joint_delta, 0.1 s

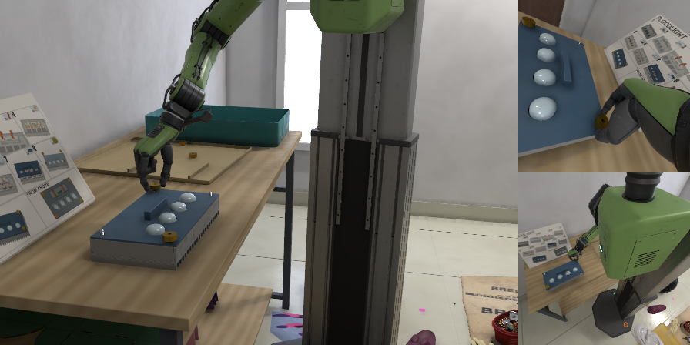R joints -43 50 115 -42 67, 283 -387 70, 1 0 -100, 93 -38 1, 17, tips 12 26 125, 17 70 126, 7 45 69, -10 42 62. Torso joints 843. Base. Camera 1269 363 461, -86 -42 -28, -44 90 2

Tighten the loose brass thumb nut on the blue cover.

R500500500500500492t485507500i514494500m500500500r500500499 B500500500
